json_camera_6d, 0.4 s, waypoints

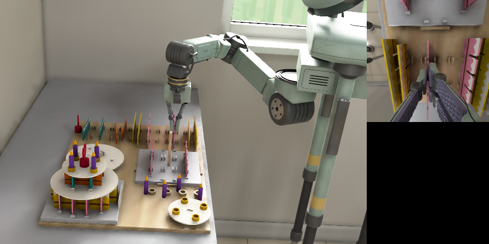R -29 12 1616, -7 90 43, -100 -6 -4, 2. Camera 1570, 7 -90 -43
{"arm": {"position": [-0.029, 0.012, 1.616], "rotation": [0.007, 0.430, -0.903, -0.997, -0.064, -0.038], "gripper": 0.002}}

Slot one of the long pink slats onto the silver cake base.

{"arm": {"position": [-0.025, -0.063, 1.555], "rotation": [0.007, 0.430, -0.903, -0.997, -0.066, -0.039], "gripper": 0.000}}
